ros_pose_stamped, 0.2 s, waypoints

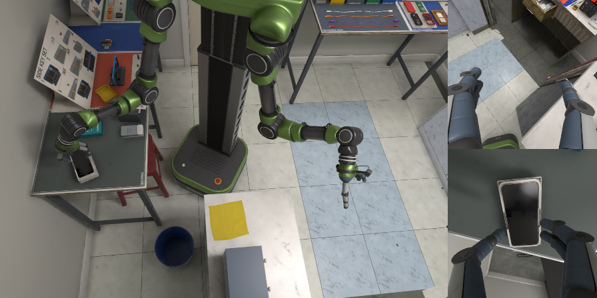R 582 -392 97, 0 0 -100, -81 59 0, 58, tips 0 -38 145, 12 37 147, -12 37 147. L 252 739 247, 20 61 -77, 97 -23 7, 126, tips 0 75 145, 12 -74 147, -12 -74 147. Base. Camera 856 377 1332, -44 -14 -89, -43 90 6
right_pose: {position: {x: 0.5818, y: -0.3924, z: 0.0969}, orientation: {x: 0.454, y: -0.891, z: 0.000, w: 0.000}}
right_gripper: {position: 0.0578}
right_thumb: {thumb_x: 0.0000, thumb_y: -0.0380, thumb_z: 0.1452}
right_index: {index_x: 0.0115, index_y: 0.0369, index_z: 0.1465}
right_middle: {middle_x: -0.0115, middle_y: 0.0369, middle_z: 0.1467}
left_pose: {position: {x: 0.2523, y: 0.7387, z: 0.2467}, orientation: {x: -0.729, y: -0.594, z: -0.287, w: 0.185}}
left_gripper: {position: 0.1261}
left_thumb: {thumb_x: 0.0000, thumb_y: 0.0752, thumb_z: 0.1454}
left_index: {index_x: 0.0115, index_y: -0.0741, index_z: 0.1465}
left_middle: {middle_x: -0.0115, middle_y: -0.0741, middle_z: 0.1465}
base: {forward: 0.0000, left: 0.0000, turn_left: 0.000}

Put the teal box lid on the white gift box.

right_pose: {position: {x: 0.5815, y: -0.3924, z: 0.1084}, orientation: {x: 0.454, y: -0.891, z: 0.000, w: 0.000}}
right_gripper: {position: 0.0586}
right_thumb: {thumb_x: 0.0000, thumb_y: -0.0379, thumb_z: 0.1452}
right_index: {index_x: 0.0115, index_y: 0.0374, index_z: 0.1466}
right_middle: {middle_x: -0.0115, middle_y: 0.0373, middle_z: 0.1467}
left_pose: {position: {x: 0.2522, y: 0.7388, z: 0.2588}, orientation: {x: -0.729, y: -0.593, z: -0.287, w: 0.185}}
